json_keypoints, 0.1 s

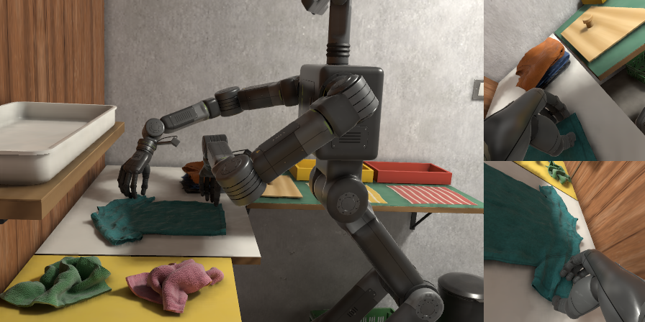R 571 -216 824, -1 0 -100, 49 87 0, 36, tips 15 22 124, 21 72 125, 4 72 125, -12 73 122, -28 75 110. L 318 -156 824, 0 0 -100, -1 100 0, 28, tips 15 -26 124, 21 -69 125, 4 -69 125, -12 -70 122, -28 -72 109. Base. Camera 391 1409 1283, -9 -97 -20, -100 8 5
{"right": {"points": [572.3, -215.9, 944.4, 557.8, -239.8, 824.4, 585.0, -191.3, 824.4], "thumb": [15.2, 21.5, 124.4], "index": [20.9, 71.8, 125.0], "middle": [4.0, 72.4, 125.5], "ring": [-12.3, 72.8, 121.5], "little": [-27.6, 74.8, 109.5]}, "left": {"points": [318.4, -156.0, 944.4, 318.0, -131.6, 824.5, 318.3, -180.0, 824.4], "thumb": [15.2, -25.6, 124.2], "index": [21.1, -68.5, 125.2], "middle": [4.1, -69.5, 125.0], "ring": [-12.3, -70.2, 121.8], "little": [-28.0, -72.2, 108.7]}, "base": [0.0, 0.0, 0.000]}

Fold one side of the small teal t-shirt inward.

{"right": {"points": [572.0, -215.9, 936.0, 557.8, -239.5, 816.0, 584.9, -191.5, 816.0], "thumb": [15.4, 21.7, 124.7], "index": [21.0, 71.6, 125.0], "middle": [4.0, 72.2, 125.5], "ring": [-12.3, 72.9, 121.5], "little": [-27.6, 75.0, 109.5]}, "left": {"points": [318.2, -155.9, 936.3, 317.9, -130.7, 816.4, 318.2, -180.8, 816.3], "thumb": [15.3, -24.2, 124.5], "index": [21.1, -68.8, 125.3], "middle": [4.1, -69.7, 125.1], "ring": [-12.4, -70.1, 121.8], "little": [-28.0, -72.3, 108.7]}, "base": [0.0, 0.1, 0.001]}
